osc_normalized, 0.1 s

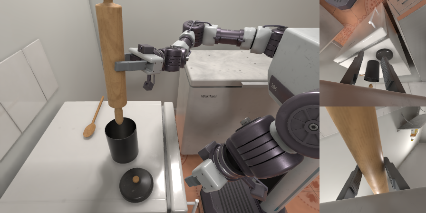R 700 77 371, 75 62 24, -64 77 0, 55. L 483 266 152, 25 -32 -91, 78 62 0, 46. Camera 586 499 563, -3 -78 -63, -100 3 1

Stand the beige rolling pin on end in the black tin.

[0.000, -0.001, -0.023, 0.000, 0.000, 0.000, 0.13, 0.000, 0.000, 0.000, 0.000, 0.000, 0.000, 0.12]
